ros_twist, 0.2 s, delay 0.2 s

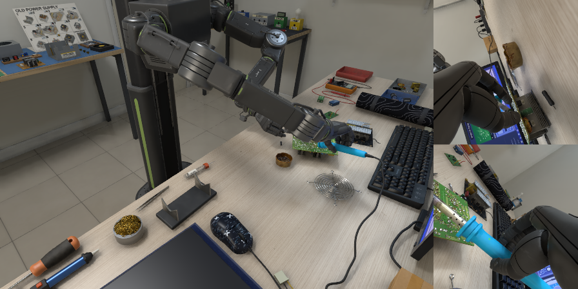R 701 -117 102, 38 27 -89, 30 87 39, 16, tips 13 23 105, 17 51 106, 4 51 105, -10 51 103, -23 47 92. L 519 -45 55, 83 31 -46, -36 93 -4, 6, tips 13 -26 105, 13 -52 105, 5 -37 63, -8 -34 55, -18 -33 50. Base. Camera 689 -849 553, -39 72 -57, 88 48 -1

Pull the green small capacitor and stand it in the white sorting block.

right_twist: {linear: {x: 0.000, y: 0.000, z: 0.000}, angular: {x: 0.00, y: 0.00, z: 0.00}}
right_gripper: {position: 0.001}
right_thumb: {thumb_x: 0.000, thumb_y: 0.000, thumb_z: 0.000}
right_index: {index_x: 0.000, index_y: 0.000, index_z: 0.000}
right_middle: {middle_x: 0.000, middle_y: 0.000, middle_z: 0.000}
right_ring: {ring_x: 0.000, ring_y: 0.000, ring_z: 0.000}
right_little: {little_x: 0.000, little_y: 0.000, little_z: 0.000}
left_twist: {linear: {x: -0.003, y: -0.001, z: 0.000}, angular: {x: 0.01, y: -0.02, z: 0.00}}
left_gripper: {position: 0.006}
left_thumb: {thumb_x: 0.000, thumb_y: 0.000, thumb_z: 0.000}
left_index: {index_x: 0.000, index_y: 0.000, index_z: 0.000}
left_middle: {middle_x: 0.000, middle_y: 0.000, middle_z: 0.000}
left_ring: {ring_x: 0.000, ring_y: 0.000, ring_z: 0.000}
left_little: {little_x: 0.000, little_y: 0.000, little_z: 0.000}
cmd_vel: {linear: {x: 0.000, y: 0.000}, angular: {z: 0.00}}
